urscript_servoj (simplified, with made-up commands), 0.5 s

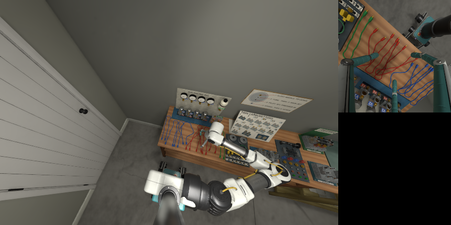R joints 66 63 -80 138 73 -89 -25, 405 -219 186, 2 2 -100, -16 99 1, 110, tips 0 -61 200, 53 31 200, -53 31 200. Torso joints 535. Base. Camera 40 8 1184, 49 13 -86, 25 -97 0
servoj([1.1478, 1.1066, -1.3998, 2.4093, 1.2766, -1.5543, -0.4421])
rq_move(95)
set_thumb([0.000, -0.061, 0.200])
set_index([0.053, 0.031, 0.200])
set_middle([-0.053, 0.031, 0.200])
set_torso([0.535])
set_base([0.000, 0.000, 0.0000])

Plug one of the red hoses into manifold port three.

servoj([1.1381, 1.2408, -1.4112, 2.3301, 1.3580, -1.4919, -1.3295])
rq_move(159)
set_thumb([0.000, -0.038, 0.200])
set_index([0.033, 0.019, 0.200])
set_middle([-0.033, 0.019, 0.200])
set_base([0.000, 0.000, -0.0001])
